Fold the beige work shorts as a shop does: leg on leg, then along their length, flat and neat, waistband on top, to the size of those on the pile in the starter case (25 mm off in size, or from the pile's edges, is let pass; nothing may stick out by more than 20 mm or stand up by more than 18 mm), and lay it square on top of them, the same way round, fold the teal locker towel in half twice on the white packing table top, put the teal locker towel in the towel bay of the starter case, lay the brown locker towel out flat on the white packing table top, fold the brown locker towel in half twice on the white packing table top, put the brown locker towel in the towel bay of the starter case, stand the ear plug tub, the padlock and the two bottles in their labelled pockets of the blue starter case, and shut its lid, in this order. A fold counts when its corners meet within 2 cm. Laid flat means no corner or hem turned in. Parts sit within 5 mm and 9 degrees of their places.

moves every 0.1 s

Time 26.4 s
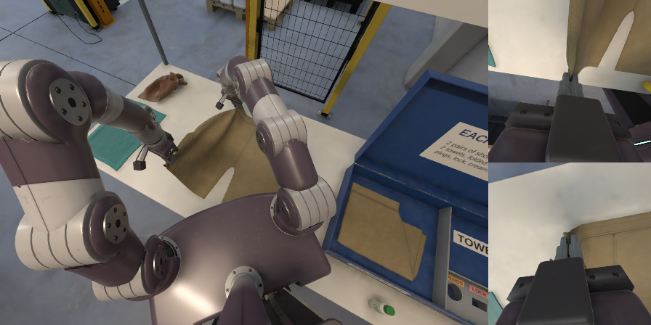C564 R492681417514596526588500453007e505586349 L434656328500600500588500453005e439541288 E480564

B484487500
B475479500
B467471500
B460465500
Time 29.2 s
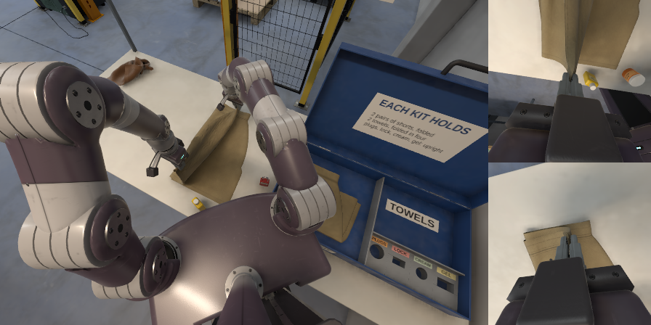C564 R492683417514596526588500453007e505587350 L441659324500600500588500453005e443541289 E480564

R503505499 L523513488
R503505499 L524514488
R503505499 L524516489
R503506499 L524518488
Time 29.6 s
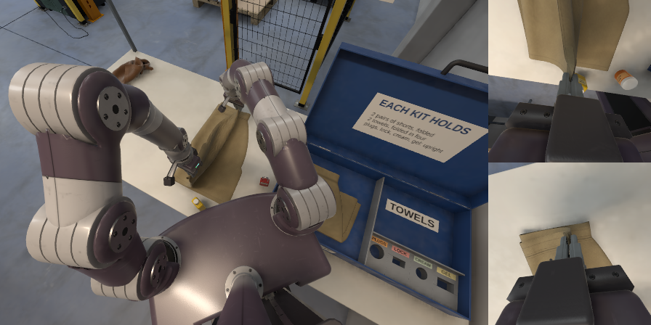C564 R494686417514596526588500453007e505589350 L453666319499600500588501453005e450544292 E480564

R503506498 L523519488
R503506498 L522520489500500499500
R503506499 L521523490
R503506499 L520524490
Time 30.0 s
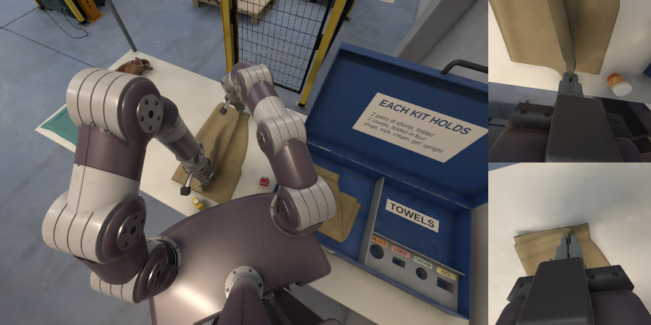C564 R495689417514596526588500453007e506591351 L462676315500600500588500453005e458551297 E480564

R502506499 L519525491
R502505499 L517525491
R502505498 L515523492
R502505498 L513522492
